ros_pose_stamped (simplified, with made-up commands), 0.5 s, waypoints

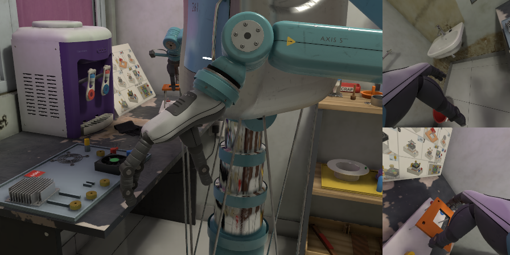R -68 -630 850, -6 2 -100, -44 -90 1, 87, tips 15 -4 124, 21 97 125, 4 98 125. L 350 340 921, 0 0 -100, -100 0 0, 96, tips 15 12 123, 21 -106 124, 4 -106 125. Base. Camera 533 788 1163, -41 -86 -31, -90 43 2
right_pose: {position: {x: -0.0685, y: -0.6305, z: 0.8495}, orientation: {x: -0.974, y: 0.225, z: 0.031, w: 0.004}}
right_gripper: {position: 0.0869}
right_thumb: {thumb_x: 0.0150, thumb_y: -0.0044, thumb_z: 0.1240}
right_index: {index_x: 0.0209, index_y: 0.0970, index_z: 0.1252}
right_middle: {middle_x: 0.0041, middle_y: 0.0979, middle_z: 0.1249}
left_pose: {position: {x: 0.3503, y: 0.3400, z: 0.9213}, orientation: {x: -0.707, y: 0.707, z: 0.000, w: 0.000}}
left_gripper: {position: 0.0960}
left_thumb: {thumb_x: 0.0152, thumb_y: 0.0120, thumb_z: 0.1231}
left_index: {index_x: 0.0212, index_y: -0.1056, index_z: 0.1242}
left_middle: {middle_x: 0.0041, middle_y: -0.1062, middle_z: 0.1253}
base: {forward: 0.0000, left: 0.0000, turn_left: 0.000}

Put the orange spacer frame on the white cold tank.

right_pose: {position: {x: -0.0686, y: -0.6305, z: 0.8364}, orientation: {x: -0.974, y: 0.225, z: 0.031, w: 0.003}}
right_gripper: {position: 0.0720}
right_thumb: {thumb_x: 0.0161, thumb_y: 0.0139, thumb_z: 0.1259}
right_index: {index_x: 0.0208, index_y: 0.0838, index_z: 0.1260}
right_middle: {middle_x: 0.0041, middle_y: 0.0929, middle_z: 0.1251}
base: {forward: -0.0003, left: 0.0004, turn_left: 0.000}
